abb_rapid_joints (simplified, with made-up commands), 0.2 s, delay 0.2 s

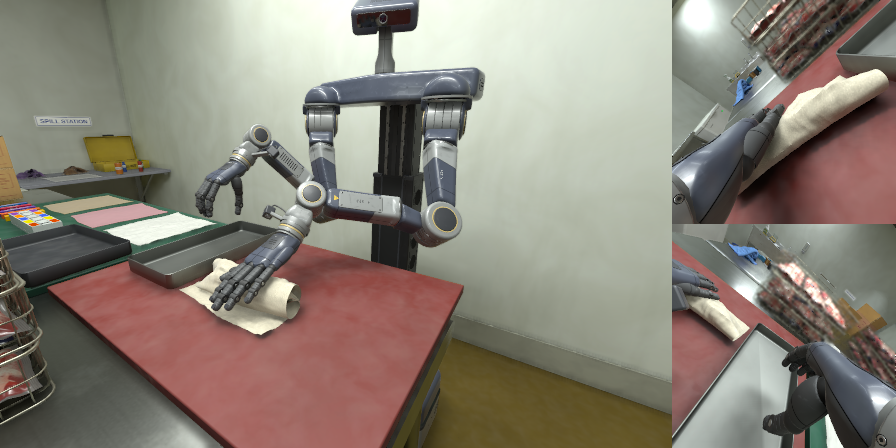R joints -35 31 51 120 -7 -94 -26, 490 -230 991, 18 0 -98, 98 2 18, 76, tips 15 1 124, 21 92 125, 4 92 125, -13 92 121, -28 94 107. L joints 13 41 -61 79 -3 -68 51, 607 36 873, 22 4 -97, -98 1 -22, 29, tips 56 -104 73, 27 -143 97, 4 -153 102, -18 -144 98, -40 -123 85. Torso joints 595. Base. Camera 950 473 1206, -77 -56 -31, -58 81 0
T_ROB_R: MoveAbsJ [-34.8,30.7,51.0,119.9,-7.0,-94.0,-26.3], v10, fine, tool0;
T_ROB_R: g_MoveTo 75.6;
T_ROB_R: Set_thumb [14.8,1.5,124.4];
T_ROB_R: Set_index [21.0,92.3,125.3];
T_ROB_R: Set_middle [3.8,91.9,125.2];
T_ROB_R: Set_ring [-12.9,92.3,121.4];
T_ROB_R: Set_little [-27.5,94.1,107.4];
T_ROB_L: MoveAbsJ [12.9,41.5,-61.4,79.1,-3.2,-68.2,51.4], v10, fine, tool0;
T_ROB_L: g_MoveTo 29.0;
T_ROB_L: Set_thumb [56.4,-104.3,73.3];
T_ROB_L: Set_index [26.7,-143.2,97.0];
T_ROB_L: Set_middle [4.2,-153.3,101.9];
T_ROB_L: Set_ring [-17.7,-144.5,97.7];
T_ROB_L: Set_little [-39.5,-122.8,85.2];
Set_torso [595.0];
Set_base [0.0,0.0,0.0];

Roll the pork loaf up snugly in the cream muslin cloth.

T_ROB_R: MoveAbsJ [-34.7,30.9,50.9,119.7,-7.1,-94.0,-26.4], v10, fine, tool0;
T_ROB_R: g_MoveTo 75.4;
T_ROB_R: Set_thumb [14.9,1.6,124.4];
T_ROB_R: Set_index [21.0,91.8,125.0];
T_ROB_R: Set_middle [3.9,92.1,125.2];
T_ROB_R: Set_ring [-12.9,92.5,121.4];
T_ROB_R: Set_little [-27.4,94.3,107.5];
T_ROB_L: MoveAbsJ [11.3,42.9,-60.6,73.9,-4.2,-64.0,52.6], v150, fine, tool0;
T_ROB_L: g_MoveTo 29.9;
T_ROB_L: Set_thumb [55.6,-103.3,75.7];
T_ROB_L: Set_index [26.9,-143.0,97.1];
T_ROB_L: Set_middle [4.1,-152.9,102.1];
T_ROB_L: Set_ring [-17.6,-144.6,97.6];
Set_base [0.0,0.2,0.0];
